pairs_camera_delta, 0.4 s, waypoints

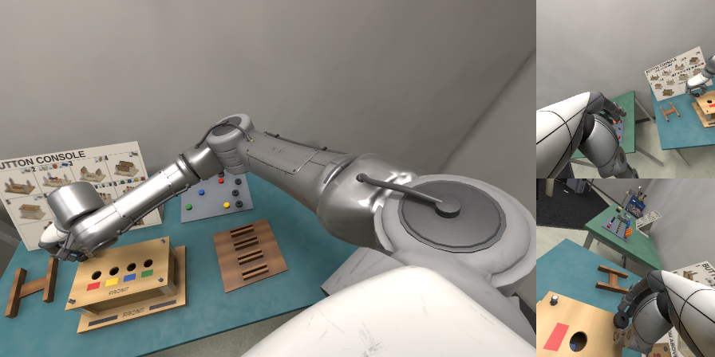R -493 201 596, 0 68 74, -100 -1 0, 27, tips 15 27 134, 26 70 136, 6 70 135, -11 46 60. L -608 207 -10, 0 68 73, 62 58 -54, 104, tips 9 10 133, 25 -112 135, 7 -113 135, -11 -113 131. Base. Head -38 47. Camera 1516, 0 -68 -73

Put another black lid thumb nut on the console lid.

R: position x=+44 y=-37 z=+3 rotation rx=+0.0 ry=+1.8 rz=+1.9 grip=+29 thumb thumb_x=-2 thumb_y=-12 thumb_z=+0 index index_x=+0 index_y=+15 index_z=+0 middle middle_x=+0 middle_y=+17 middle_z=+0 ring ring_x=+0 ring_y=-2 ring_z=+10 | L: position x=+0 y=+0 z=+0 | base forward=+0 left=+0 turn_left=+0.0 | head pan=+0.1 tilt=+0.0
